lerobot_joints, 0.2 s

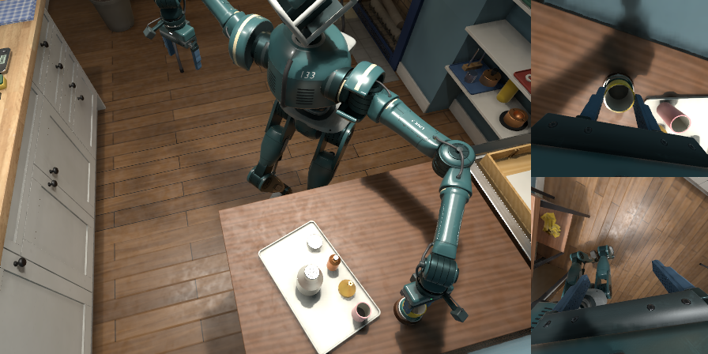R joints 15 119 21 122 -45 102 -141, 261 -324 1186, 0 0 -100, 0 -100 0, 110. L joints 100 77 -106 64 -92 78 -138, 445 647 941, 10 15 -98, 81 -59 -1, 50. Torso joints 386. Base. Camera 825 452 1918, -41 -33 -85, -60 80 -3
{"right_j1.pos": 15.1, "right_j2.pos": 119.2, "right_j3.pos": 21.0, "right_j4.pos": 122.5, "right_j5.pos": -45.1, "right_j6.pos": 102.0, "right_j7.pos": -140.9, "right_grip.pos": 100, "left_j1.pos": 99.6, "left_j2.pos": 77.1, "left_j3.pos": -105.8, "left_j4.pos": 64.2, "left_j5.pos": -92.5, "left_j6.pos": 77.5, "left_j7.pos": -138.4, "left_grip.pos": 45, "t1.pos": 385.8, "forward.pos": 0.0, "left.pos": 0.0, "turn_left.pos": 0.0}

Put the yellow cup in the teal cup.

{"right_j1.pos": 15.2, "right_j2.pos": 119.1, "right_j3.pos": 21.0, "right_j4.pos": 122.5, "right_j5.pos": -45.1, "right_j6.pos": 102.0, "right_j7.pos": -140.9, "right_grip.pos": 100, "left_j1.pos": 98.1, "left_j2.pos": 77.0, "left_j3.pos": -107.4, "left_j4.pos": 64.2, "left_j5.pos": -91.5, "left_j6.pos": 74.7, "left_j7.pos": -138.2, "left_grip.pos": 36, "t1.pos": 385.5, "forward.pos": -0.1, "left.pos": 0.0, "turn_left.pos": 0.0}
